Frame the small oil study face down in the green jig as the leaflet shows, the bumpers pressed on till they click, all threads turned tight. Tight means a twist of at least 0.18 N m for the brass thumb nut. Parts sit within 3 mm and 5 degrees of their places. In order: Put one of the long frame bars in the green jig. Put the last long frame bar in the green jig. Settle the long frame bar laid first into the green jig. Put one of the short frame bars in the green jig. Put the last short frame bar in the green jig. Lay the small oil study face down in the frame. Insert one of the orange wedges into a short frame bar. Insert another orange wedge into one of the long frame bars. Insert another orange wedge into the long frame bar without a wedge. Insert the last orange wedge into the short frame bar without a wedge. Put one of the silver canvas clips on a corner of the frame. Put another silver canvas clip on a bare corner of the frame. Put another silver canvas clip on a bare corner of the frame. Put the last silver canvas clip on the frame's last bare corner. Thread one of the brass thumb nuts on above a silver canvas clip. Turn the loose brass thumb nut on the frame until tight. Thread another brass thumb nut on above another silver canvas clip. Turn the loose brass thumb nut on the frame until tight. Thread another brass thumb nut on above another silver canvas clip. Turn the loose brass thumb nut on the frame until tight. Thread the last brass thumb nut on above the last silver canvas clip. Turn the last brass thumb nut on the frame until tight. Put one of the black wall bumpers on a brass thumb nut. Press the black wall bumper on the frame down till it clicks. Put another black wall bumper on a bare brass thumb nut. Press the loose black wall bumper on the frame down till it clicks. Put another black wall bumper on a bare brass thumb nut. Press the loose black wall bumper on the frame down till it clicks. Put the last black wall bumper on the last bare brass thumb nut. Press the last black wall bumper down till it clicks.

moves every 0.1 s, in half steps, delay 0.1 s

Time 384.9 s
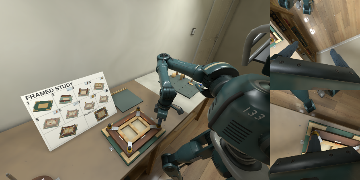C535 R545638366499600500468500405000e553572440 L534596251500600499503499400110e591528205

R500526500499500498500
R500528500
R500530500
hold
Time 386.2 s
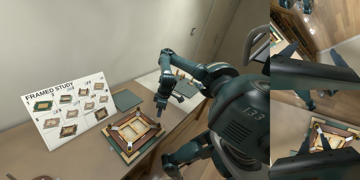C535 R542618371500600499467499405046e559562445 L533596251500600499503499400110e591528205

R492466512
hold
hold
R500502500
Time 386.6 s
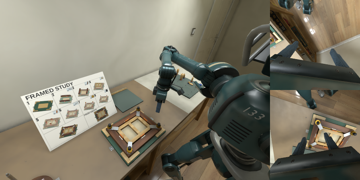C535 R541613373500600500468500405061e561561446 L534596251500600499503499400110e591528205

hold
hold
hold
hold
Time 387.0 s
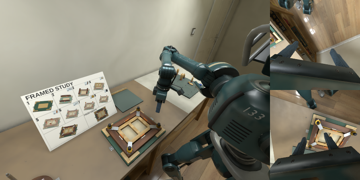C535 R541613373500600500468500405061e561561446 L534596251500600499503499400110e591528205

hold
hold
hold
hold
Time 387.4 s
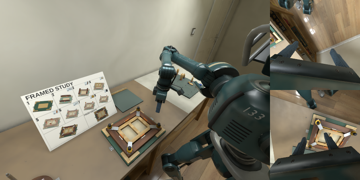C535 R541613373500600500468500405061e561561446 L534596251500600499503499400110e591528205

done
